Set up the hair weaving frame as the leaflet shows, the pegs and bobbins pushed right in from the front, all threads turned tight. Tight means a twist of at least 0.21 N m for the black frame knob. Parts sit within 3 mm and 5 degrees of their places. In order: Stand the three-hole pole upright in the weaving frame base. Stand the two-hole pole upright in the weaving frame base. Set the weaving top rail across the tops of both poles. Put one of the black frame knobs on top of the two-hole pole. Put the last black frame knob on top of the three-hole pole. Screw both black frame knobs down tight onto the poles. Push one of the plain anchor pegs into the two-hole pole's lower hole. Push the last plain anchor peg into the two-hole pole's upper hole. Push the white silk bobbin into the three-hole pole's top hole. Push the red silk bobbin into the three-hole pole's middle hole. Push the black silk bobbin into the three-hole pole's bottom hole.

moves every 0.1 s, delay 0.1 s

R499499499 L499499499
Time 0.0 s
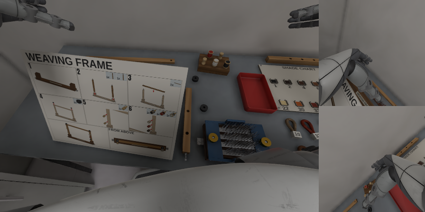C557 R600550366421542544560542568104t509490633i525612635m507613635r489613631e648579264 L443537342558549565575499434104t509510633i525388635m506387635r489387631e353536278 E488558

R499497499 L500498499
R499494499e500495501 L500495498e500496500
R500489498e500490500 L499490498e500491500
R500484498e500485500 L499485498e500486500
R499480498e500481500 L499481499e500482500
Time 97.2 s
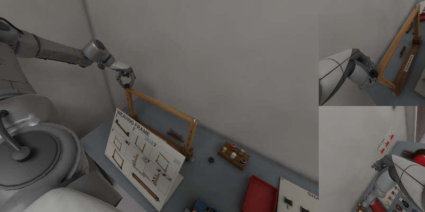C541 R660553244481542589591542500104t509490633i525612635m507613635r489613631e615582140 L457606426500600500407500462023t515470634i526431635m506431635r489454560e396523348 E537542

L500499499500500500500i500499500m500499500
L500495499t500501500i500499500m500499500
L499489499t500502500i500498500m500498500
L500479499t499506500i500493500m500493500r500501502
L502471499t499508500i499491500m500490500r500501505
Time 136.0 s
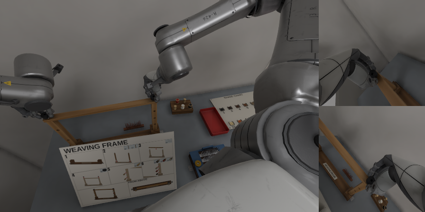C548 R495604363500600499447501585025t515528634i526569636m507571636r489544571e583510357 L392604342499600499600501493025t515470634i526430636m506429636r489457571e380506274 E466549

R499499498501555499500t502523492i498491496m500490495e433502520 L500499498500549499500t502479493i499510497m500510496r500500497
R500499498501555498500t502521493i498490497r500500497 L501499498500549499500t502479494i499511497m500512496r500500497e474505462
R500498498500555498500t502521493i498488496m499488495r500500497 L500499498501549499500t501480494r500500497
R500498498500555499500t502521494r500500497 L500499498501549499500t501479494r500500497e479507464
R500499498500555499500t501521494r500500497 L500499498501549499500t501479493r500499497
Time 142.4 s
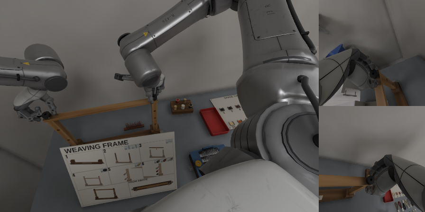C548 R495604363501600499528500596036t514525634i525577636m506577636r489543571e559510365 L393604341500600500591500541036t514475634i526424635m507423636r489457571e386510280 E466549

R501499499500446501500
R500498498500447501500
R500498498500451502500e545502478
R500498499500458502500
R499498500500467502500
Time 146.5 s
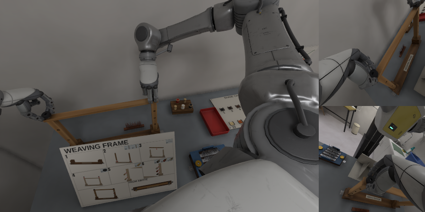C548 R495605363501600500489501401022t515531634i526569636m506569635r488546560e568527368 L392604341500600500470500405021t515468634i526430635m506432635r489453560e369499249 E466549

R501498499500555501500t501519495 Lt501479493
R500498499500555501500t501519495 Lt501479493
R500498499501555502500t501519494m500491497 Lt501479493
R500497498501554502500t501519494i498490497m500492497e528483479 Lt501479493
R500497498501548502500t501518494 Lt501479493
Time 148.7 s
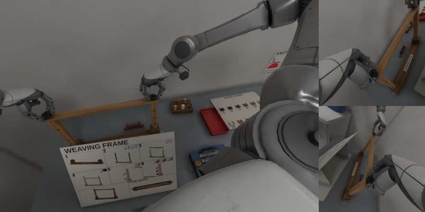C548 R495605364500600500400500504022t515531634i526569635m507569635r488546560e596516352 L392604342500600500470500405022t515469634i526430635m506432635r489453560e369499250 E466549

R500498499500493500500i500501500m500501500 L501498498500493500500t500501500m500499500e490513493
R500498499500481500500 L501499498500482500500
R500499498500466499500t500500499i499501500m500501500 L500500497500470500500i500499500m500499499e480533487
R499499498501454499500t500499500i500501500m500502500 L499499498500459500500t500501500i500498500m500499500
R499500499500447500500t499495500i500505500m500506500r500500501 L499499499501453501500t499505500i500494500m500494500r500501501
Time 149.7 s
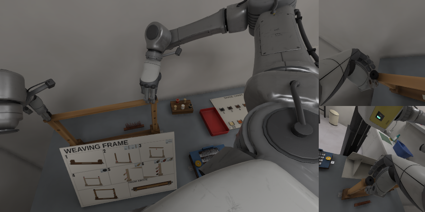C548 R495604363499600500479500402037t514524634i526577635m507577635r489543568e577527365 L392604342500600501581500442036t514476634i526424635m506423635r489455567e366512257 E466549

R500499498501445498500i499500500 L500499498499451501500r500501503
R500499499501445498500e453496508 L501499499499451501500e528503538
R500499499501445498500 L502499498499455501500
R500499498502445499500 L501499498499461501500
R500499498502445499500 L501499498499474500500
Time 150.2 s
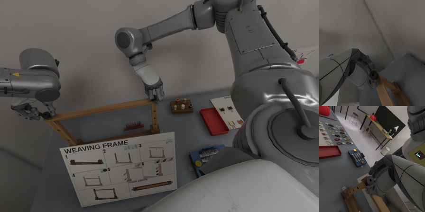C548 R495604363499600499573500431036t514524634i525577635m507577635r489543571e554526370 L392604341500600501597500525036t514476634i526424635m506423635r489457571e380513275 E466549

R500499499502445499500e474487498 L501499498500488500500
R499498499502445499500e478478495
R499498498502445499500e484474493
R500498499502445500500
R501499500502445500500e504482494
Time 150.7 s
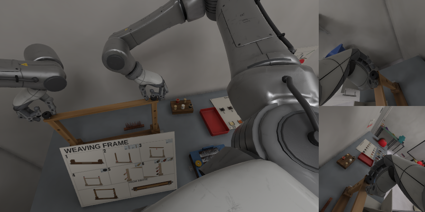C548 R495604363500600499596500527036t514524634i525577635m507577635r489543571e544517369 L393604341500600500591500542036t514476634i526424635m506423635r489457571e383514279 E466549

R501499500501446500500
R500498499501446500500
R500498499501445500500
R500498499501446500500 L500499499
R501499499500446501500
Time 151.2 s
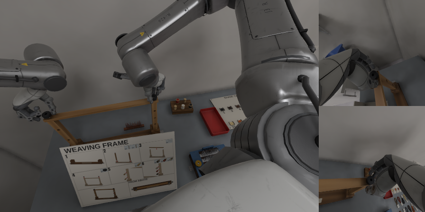C548 R495604364501600500536500593036t514524634i525577635m507577635r489543571e554509366 L393604341500600500591500542036t514476634i526424635m506423635r489457571e383514279 E466549

R501499499500445501500
R501498499500446501500
R501498499500448501500e555502478
R500498499500452501500
R499498499500458502500
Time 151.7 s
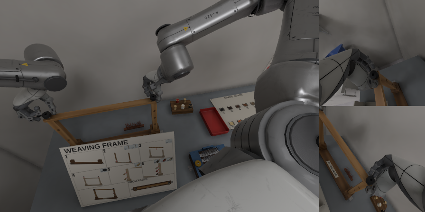C548 R495604363502600500440502580036t514524634i525577635m507577635r489543571e584509356 L392604342500600500591500542036t514476634i526424635m506423635r489457571e382514280 E466549

R499498500500469502500
R499498501500485502500
R500499500499496502500
R500499499
hold
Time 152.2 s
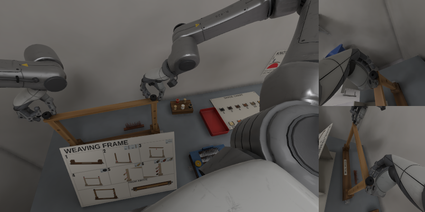C548 R495604364501600501410500544036t514524634i525577635m507577635r489543571e593511351 L392604341500600500591500542036t514476634i526424635m506423635r489457571e382515280 E466549

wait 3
R499500498
hold
hold
R500500498m500499500 L501500498t500499500m500501500
R500501498500502500500t501504500i500496500m500495500 L501500498500502500500t501495500i500504500m500505500
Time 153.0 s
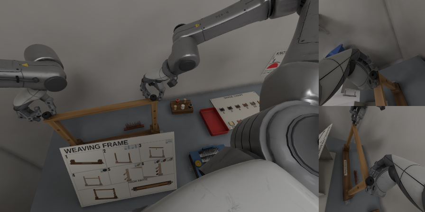C548 R495605364500600500410500544036t514524634i525577635m507577635r489543571e593511352 L392604341500600500591500542036t514476634i526424635m506423635r489457571e382515280 E466549

R500501497500512499500m500495500 L501500499500511500500
R500501497500525499500t501504500i500495500m500495500 L500500499500523500500t501496500i500504500m501505500e494495491
R499499498500539499500t500503500i500495500m500495500 L499500498500535499500t501496500i500504500m501505500
R498498499501550500500t500503500i500495500 L499499497500544499500i500504500
R498498499502555500500i500499500m500498499 L499499497500548500500t500497499i499501500m500502499e476497469
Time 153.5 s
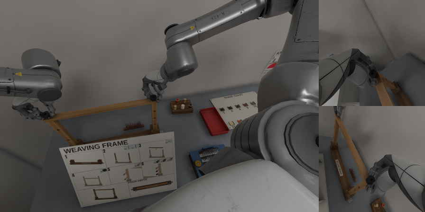C548 R495605363501600499425501566027t515528634i525572635m507571636r489543571e587511355 L392604342499600500598501518026t515471634i526428635m507429635r489457571e379512275 E466549

R498498499501555499500t501511497i500497498m500495497r500500498 L499500498501549500500t501488496i499505498m499504497r500500498
R499499499501555499500t502520494i499493497m500491496r500500497e434503520 L500499499501549499500t502479493i498509497m499508496r500500497e474503462
R500499499501555499500t502521493i499491497m499490496r500500497 L501499499500549499500t502479493i498510497m499509496r500500497
R500498498501555499500t502520494i498490498m499489496r500500497 L500499498500549499500t501480494i498511497m500510497r500500497e478505461
R500499498500555499500t501520494r500500497 L500498498501549499500t501480494r500500497
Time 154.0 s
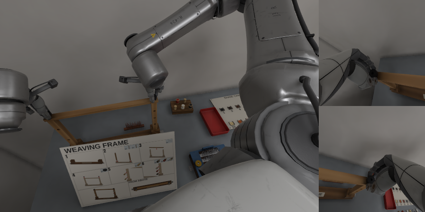C548 R495605364499600500526501596022t516532633i526569635m507570635r489543568e559512366 L393604342499600499569500428021t516468633i525429635m506431634r489456568e366512257 E466549

R500499498500555499500t501520494i498490497r500500497e466514506 L500498498501549499500t501480494r500500497e488499471
R500499498500555499500t501520494r500501497e474511504 L500499498500548498500t501480494r500500497
R501499499500556499500t501520494r500501497e483510503 L501499499500543498500t501480494r500499497
R501499500499556500500t501520494r500501497 L501499500501536499500t501480493r500499497
R501499500499555500500t501520494 L501498500501521499500t501480493i499510497m500509496
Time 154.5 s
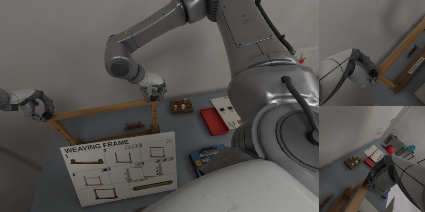C548 R496605364500600501593500537021t515532634i525569635m506569635r489544564e544518370 L393604341499600499495499400021t516468634i525430635m507431635r489456564e363507246 E466549

R501499500500554500500t501519494r500501498e508512503 Lt501479493r500499498
R501498499500554501500t501519494 Lt501479493
R500498498500555501500t501519494r500502499 Lt500480493r499498499
R500498499500554501500t501520494 Lt500480493
R501498500500554501500t501520494 Lt500480493
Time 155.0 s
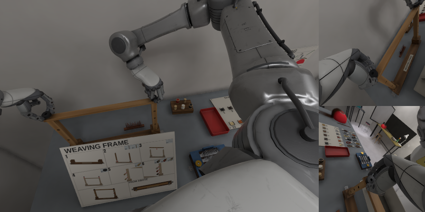C548 R495605363501600501572500431021t516532634i525569635m506569635r489546560e552525371 L393604341500600500470500405021t516468633i526430635m507432635r489454560e367501248 E466549

R501499499500554501500t500519494i499489497e538504495 Lt500479493
R501499499500554501500t500519494 Lt500479494
R501498499500554502500t500520494 Lt500479494
R500498498500555502500t500520494i498490497 Lt500479493
R500498498500554501500t500520494e543493482 Lt500479493
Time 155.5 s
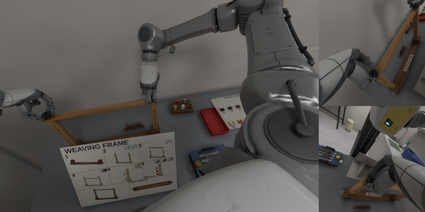C548 R495605364501600501478501402021t515531634i526569635m506569635r489547560e573527366 L393604341500600500470500405021t515468634i526430635m507432635r488453560e367501248 E466549

R501498498500554501500t500521493 Lt500479493
R500498498500554502500t500521493m500490496 Lt500479493
R500498498501553502500t500521493 Lt500479493
R500498498501547501500t500521493 Lt500479493
R499497497500538501500t500520493 Lt500479493
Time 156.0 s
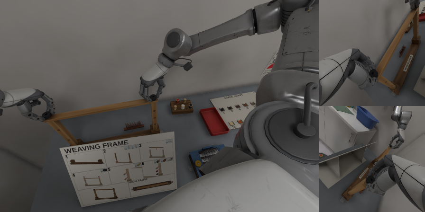C548 R495606364501600500405501468021t515531634i526569635m506569635r489547560e594521355 L393604342500600500470500405021t515468634i526430635m507432635r488453560e367501248 E466549

R499497498500522501500t500520493e499483495 Lt500479493
R499497498500508501500t500521493 Lt500479493
Rt500520494 Lt500479493
Rt500521494 Lt499479493
Rt500516496i499493498m500492497 Lt499484495i499507498m500506497
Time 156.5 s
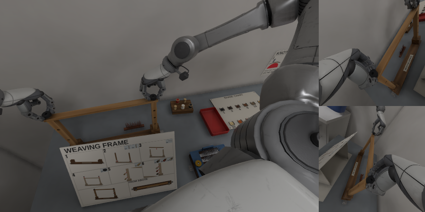C548 R495605364500600500400500505021t515531634i526569635m507569635r489547560e596515352 L393604342500600500470500405021t515468634i526430635m507432635r488453560e367501249 E466549

Rt500505499i500498499m500497499 Lt500495498i500502499m500502499e499503501
R500498498500498500500t500500499i500501500m500501500 L501498498500498500500t500501500i500499500m500499500
R500498498500488500500t500500499 L501499498500489500500
R500499499501475499500t500500499i500501500m500501500 L501499498500478501500i500499500
R500499499501461499500i500501500m500501500 L499499498500465501500t500500499i500499500m500499500
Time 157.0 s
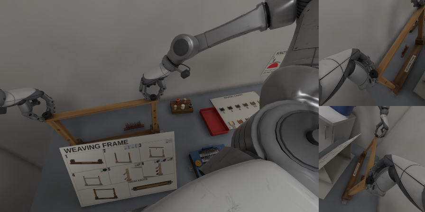C548 R495605364500600500400500492025t515529633i526570635m507570636r489547560e596516352 L393604342500600499481499402025t515471634i526429635m507430635r488453560e364505246 E466549

R499499499500451500500t500498500i500503500m500503500 L498499499501456500500t500502500i500497500m500497500
R499500499499447500500t499495500i500505500m500507499r500499503 L500499500501452500500t499505500i500495500m500494500r500501503e502514520
R500500499500446500500t499495501i500505500m500506500r500497506 L501500500501451500500r501503506
R500500499500446500500t500498501m500503500r500497507 L501499500500451501500t500502500r501503507e517499539
R500500498500446499500r500498507 L500500498499451501500r500502507
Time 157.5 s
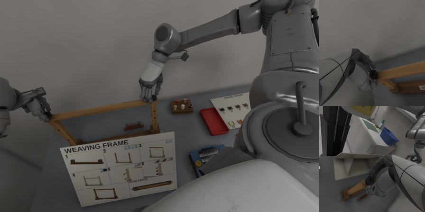C548 R495605364499600500447500415036t514524634i526576635m507577635r489544565e584525362 L393604342501600500561500421035t514475634i526424635m507424635r489456565e361517250 E466549

R500499498501445498500e447502517 L500499498499451501500e526496544
R500500498502445498500r500500503 L501499498499451501500r500500503
R499499498501446498500 L501499498499451501500
R500499498501446498500e454496507 L501500498499452501500e529499537
R500499499502446499500 L501500498499458501500
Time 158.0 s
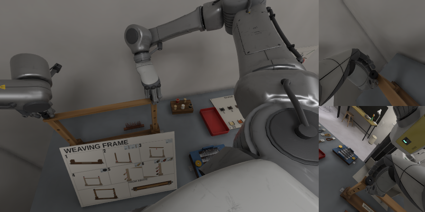C548 R495604363499600499545499411036t514525634i526576635m507577635r489543571e561527370 L393604341501600501600499500035t514475634i526423635m507423635r489457571e373516270 E466549

R500499499502445499500 L501498498499465501500e521502524
R500499498502445499500 L501499498499479500500
R500499498502446499500e477488498 L500499499499493500500
R500499499502446499500
R499498499502445499500
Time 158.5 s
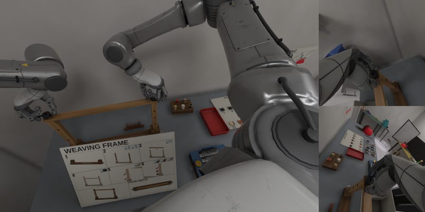C548 R495605363499600499600501491036t514525634i526576635m507577635r489543571e546522370 L393604341500600500591500542035t514475634i526423635m507423635r489457571e382516279 E466549

R500498499502445499500e498484496 L500499498
R500498500502446500500
R500499500501446500500
R500499499501447500500e525486495
R501498499501453500500
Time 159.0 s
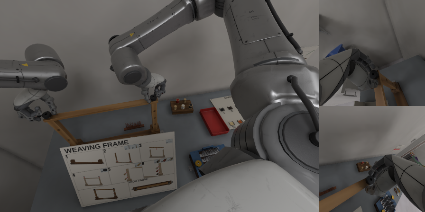C548 R495605363501600499559500581036t514525634i526576635m507577635r489543571e548515368 L393604341500600500591500541035t514475634i526423635m507423635r489457571e382516279 E466549

R501498499501461500500
R500498499501477501500
hold
hold
hold
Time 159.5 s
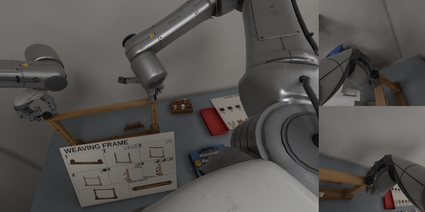C548 R495605364500600501516499599036t514525634i526576635m507577635r489543571e560511366 L393604342500600500591500541035t514475634i526423635m507423635r489457571e381516280 E466549

R499499498500500500500
R500499498t500502500i500499500m500498500 Lm500501500
R500500499t501505500i500496500m500495500 L500500498t501497500i499504500m500505500
R499501500500502500500m500495500 L499501499500502500500
R498501499500513500500t501504500i500496500m500495500 L499500499500511500500t500497500i500504500m500505500
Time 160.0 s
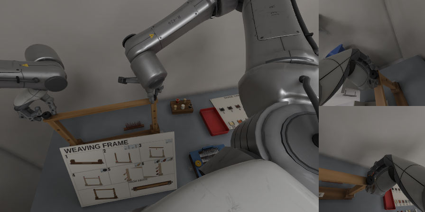C548 R495605364500600500516500599032t515527634i526575635m507575635r489543571e560511366 L393604341500600500591500541033t515474634i526424635m507425635r489457571e382516280 E466549

R498500499500525500500t501504500i500496500m500496500e475504505 L499499499500522500500t500498500i500504500m500504500
R499499498500538500500t500499500i500496500m500499500 L499499498500535500500t500498500m500503500
R499499498500549500500t500507498i499498499m500497498r500500499 L499500498501544499500t500497500i500503500e480495474
R499499498500554500500t501516495i499495498m500493496r500500497 L500500497501548499500i500501500
R500499499500555499500t502523493i499493498m500489496e480515505 L501499498500549500500t501489497i499505498m500505498r500500498
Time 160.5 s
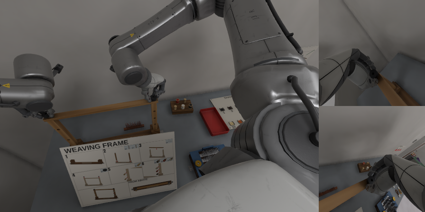C548 R495605364500600500573500568024t515530634i526569635m507571635r489543570e548515368 L392604342500600500599500484025t515471634i526429635m507431635r489457571e376514272 E466549

R500499499500554499500t502521494i499493498m499488496r500500497 L501499498500549500500t501481494i499509497m500509496r500500497
R500499499500554500500t501520494i499493498m499487495r500500497 L500499498501549499500t502480494i499510497m499510496r500500497e476505460
R501499499500554501500t501519494i498492498m499486495r500500497 L500499498501549499500t501480494i499511497m499511496r500500497
R501499499500553501500t501519494r500500497 L501498498501549499500t501480494r500500497
R501499499499553501500t501519494r500501497e516512502 L501499499500549499500t501480494r500500497e490497473
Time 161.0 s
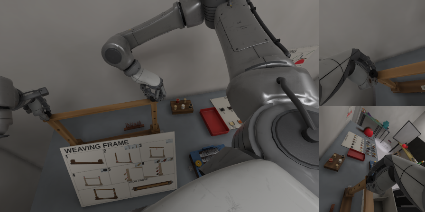C548 R495605364501600501596500473021t516533633i526569635m506572635r489543565e545523371 L393604341499600499547500412021t515469633i526431635m506432635r489457567e363515252 E466549

R501499499499554501500t501518494r500501497 L501499499500548498500t501480494r500499497
R500499499500554501500t501518494i499491497 L501499498500543498500t501480494i498509498r500499497
R500499499500554501500t500518494r500501498 L501499499501536499500t501479493r500499497
R500499499500554501500t500518494e536504495 L501498500501521499500t501479493m500509496
R499499499500553501500t500518494r500501499 Lt501479493r500499498
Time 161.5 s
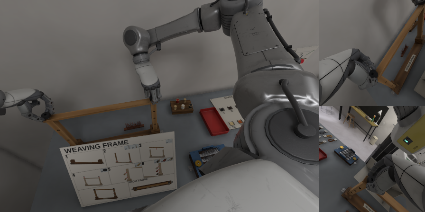C548 R495605364501600500537500407021t516533633i526569635m506572636r489545562e559528370 L392604341499600499475499403021t515469634i526431635m506433635r489456562e364506246 E466549

R498498498500553501500t500518494r500501499 Lt501479493
R498498498501554502500t500517495i498494498m500487495 Lt501479493r500498499
R498498498501554502500t500520494i498493498 Lt501479494
R499498498501554501500t500521493e539490480 Lt501480494
R499498498501554501500t501522493i499495499 Lt501480494
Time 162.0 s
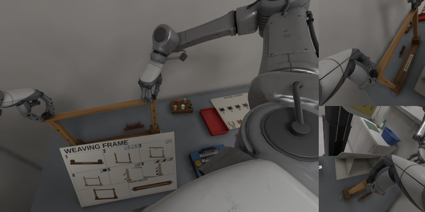C548 R495606364502600500432501426021t515531634i525567634m507570635r489546560e583527362 L392604342500600500470500405021t515469634i525431635m506433635r489453560e365503247 E466549

R499498498501553502500t500518494i499496499m499490496 Lt501480494
R499498499500547502500t500515496i499498500m499491497 Lt500481494m500509497
R498498499500539502500t499515496 Lt500481494
R498498499500523502500t500516495i499497499m500490496 Lt500481494
R498498499t500518494i499496498m500489495 Lt500482495m500509496
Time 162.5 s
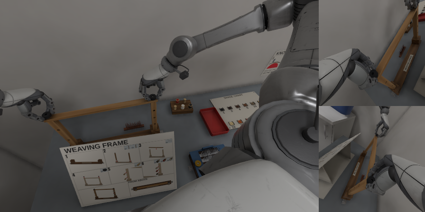C548 R495606364500600500400500501022t515531634i525568635m506570636r489546560e595518353 L392604342500600500470500405021t515469634i526431635m506432635r489453560e365503248 E466549

Rt500521493i499495498 Lt500483495i499509497
Rt500523493m499489495 Lt500483495m500508496
Rt500523493 Lt500483495i498508497m500508497
Rt500522493 Lt500483495
Rt500522493 Lt500482494i498509497
Rt500522493 L500499497t500480494i499510497m500509496
Rt500522493 Lt500480494
Rt500522493 Lt500480494m500510496
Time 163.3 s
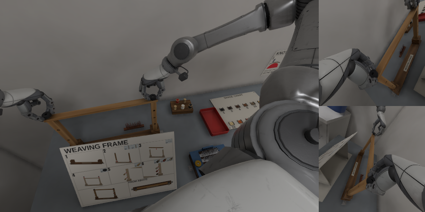C548 R495606364500600500400500504022t515531634i525568634m507570635r489546560e596517352 L392604342500600500470500405021t515469634i525431635m506432635r489453560e365503247 E466549

Rt500522493 Lt500480494
Rt500522493 Lt500480494
Rt500522493 L501498498t500490497i499505498m500505498
Rt500522493 Lt500500499i499500500m500501500
Rt500522493 L501498498500494500500t500501500i500499500m500499500e490516493
Rt500522493e495496502 L500499498500484500500
Rt500522493 L499499497500471500500t500499500i500499500m500499500
Rt500522493 L499499498500460501500t500501500i500499500m500499500
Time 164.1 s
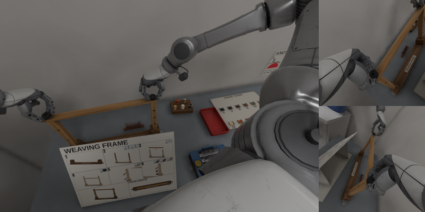C548 R494606364499600500400499504022t515531634i525568634m507570635r489546560e595516352 L392604342500600499477499403025t515472634i526430635m507431636r489453560e361510244 E466549

Rt500522493i500495499 L500499499501453501500t499504500i500495500m500496499e498519513
Rt500523493m499489495 L501499499501451501500t499505500i500494500m500493499r500502505
Rt500522493 L501500499500451500500t500503500m500494500e514502536
Rt500522493i499496499 L500500499500452500500i500499500m500497500r500501506
Rt499522493 L499500499500452501500r500501506e524496544
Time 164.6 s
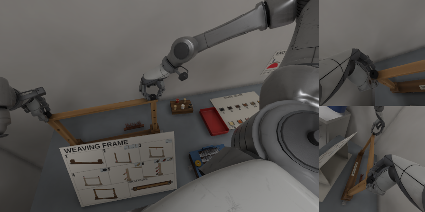C548 R495605364500600500400500504022t515531634i526567635m506570635r489546560e595516352 L392604342501600500561499421036t514475634i526423635m507423635r489455564e361518252 E466549

Rt499522493 L499500498499451501500r500501505
Rt499522493 L500500499499451501500
Rt499522493 L501500499498451501500r500501502e529500540
Rt499522493 L501500498498455501500e530496536
Rt499522493 L501499498499460501500
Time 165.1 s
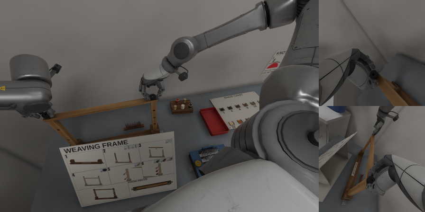C548 R494605364500600500400499504022t515531634i526568635m506570635r489546560e595516352 L392604342501600501600499491036t514476634i526424635m507423635r489456570e373518272 E466549

Rt499522493 L500499498499472500500
Rt499522493 L500500498499487500500
Rt499522493
Rt499522493
Rt499522493
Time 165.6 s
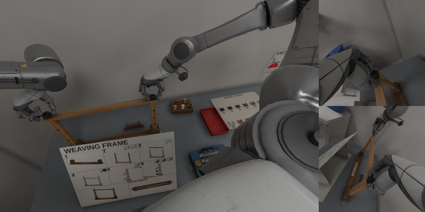C548 R494605364500600500400500504022t515531634i526568635m506570635r489546560e595516352 L392604341499600500591500542036t514476634i526424635m507423635r489457571e380518279 E466549

Rt499522493
Rt499522493
Rt499522493 L498500499
Rt499522493
Rt499522493 L499500499
Rt499522493
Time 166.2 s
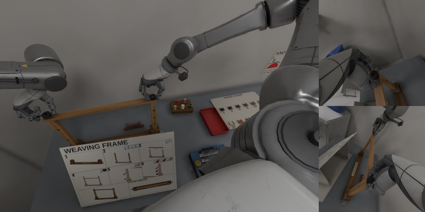C548 R494605364499600500400499504022t515531634i526568635m506570635r489546560e595516352 L392604342499600500591501541036t514476634i526424635m507423635r489457571e380518279 E466549

Rt499522493
Rt499522493 L500500498i500501500m500501500
Rt499522493 Lt501496500i500504500m500504500
Rt499522493 L500501499500502500500t501493500i500504500
Rt499522493 L500500499500511500500t500497500i500504500m500504500
Rt498522493 L500500498500522499500t500502500i500504500m500504500
Rt498522493 L499499498500535499500i500504500m500504500
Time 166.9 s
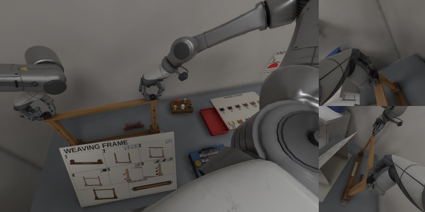C548 R494605364499600500400499504022t515531634i526568635m506570635r489546560e595516352 L392604342499600500595501531028t515472634i526428635m507428635r489457571e379518278 E466549

Rt498522493 L499500498501544500500t500498500i499500500m501500500e481494475
Rt498522493 L499500498501548500500t501489498i499503499m500502499r500499498
Rt498522493 L500499498500549499500t502481496i499507498m500506498r500500497
Rt498522493 L500499498500549499500t502478494i499510497m499509497r500500497e476502462
Rt498522493 L499499498501549499500t501480494m499509496r500500497
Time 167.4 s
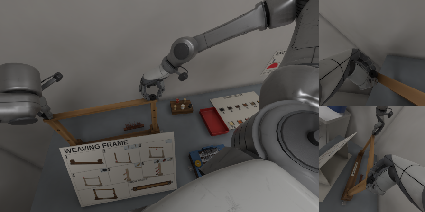C548 R494606364499600500400499504022t515531634i526568635m506570635r489546560e595516352 L392605342499600499586500450022t515469633i525431635m507430635r489457569e368517264 E466549

Rt498522493 L499499498501549499500t501480494i498512497m499511496r500500497e480504461
Rt498522493 L499499498501549499500t501480494m500511496r500500497
Rt498522493 L499499498501549499500t501480494r500500497e490497472
Rt498522493 L499499498500548499500t501479493m500510496r500499497
Rt498522493 L499500499500543498500t501479493r500499497
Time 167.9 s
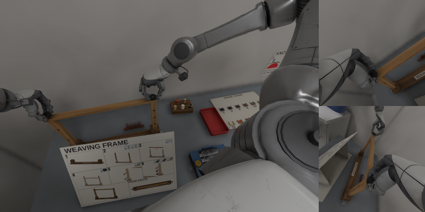C548 R495606364500600500400500504022t515531634i526567635m506570635r489546560e595516353 L393605342499600499512499401021t515469634i525431635m506431635r489456564e359516246 E466549

Rt498522493 L499500499501536498500t501479493r500499497
Rt498522493 L499498499501521499500t501479493r500499498
Rt498522493 Lt501479493r500499499
Rt498522493 L499499499t501479493r500498499
Rt498522493 Lt501479493
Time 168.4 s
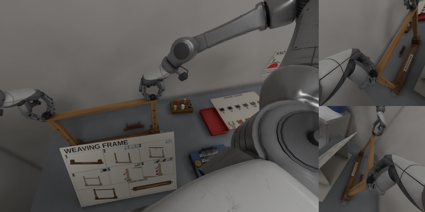C548 R494606364499600500400499504022t515531634i526568635m506570635r489546560e595516352 L392605342500600500469500405021t515469634i525431635m506431635r489455561e364505247 E466549

Rt498522493 Lt500484495i499508497m500507497
Rt498522493 Lt500495499i500503499m500503499r500501500
Rt498522493 L500498499500498500500t500501500i500499500m500499500r500501501
Rt497522493 L500499498500489500500
Rt497522493 L500499498500478500500i500499500m500499500
Rt497522493 L499499498500465500500t500500499i500499500
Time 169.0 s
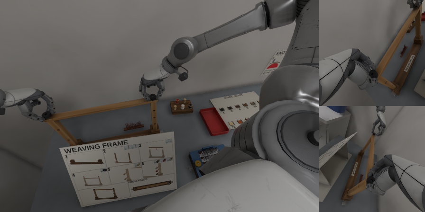C548 R494606364499600500400499504022t515531634i526568635m506570635r489546560e595516352 L392604342500600500473499404025t515471634i526430635m506430635r489454561e362509245 E466549

Rt497522493 L499499499501456500500t500502500i500497500m500497500e495524507
Rt497522492 L500499499501452501500t499505500i499494500m500495500r500501503
Rt497522492 L501499499500451501500i500495500r500501506
Rt497522493 L501500499500451501500t500502500r500502507e517500540
Rt497522493 L500500499500451501500r500501506
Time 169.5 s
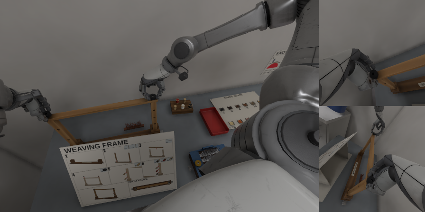C548 R495605364500600500400500504022t515531634i526567635m506570635r489546560e595516352 L392604342500600500545500411033t515474634i525425636m506425635r489455563e360519250 E466549

Rt497522493 L500500499500451501500r500501504e525497544
Rt497522493 L500500498499451501500
Rt497522493 L500499498499451501500r500500501
Rt497522493 L501500498499452500500e526504536
Rt497522493 L501501498499457500500
